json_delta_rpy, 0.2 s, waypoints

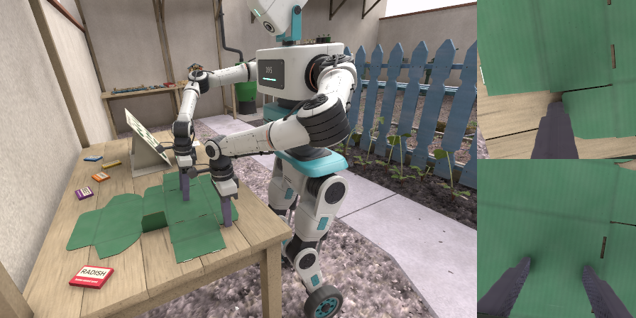R 521 -30 16, 14 0 -99, 0 -100 0, 75. L 421 223 14, 0 1 -100, -1 -100 -1, 0. Base. Camera 572 837 510, -29 -87 -40, -93 35 -8

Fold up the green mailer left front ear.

{"right": {"position": {"x": 0.3, "y": -1.2, "z": -18.9}, "rotation": {"roll": -0.5, "pitch": 0.0, "yaw": -0.1}, "grip": 0.60}, "left": {"position": {"x": 2.0, "y": -13.8, "z": 29.9}, "rotation": {"roll": -0.4, "pitch": 0.1, "yaw": -0.1}}, "base": {"forward": 0.1, "left": 0.1, "turn_left": 0.0}}
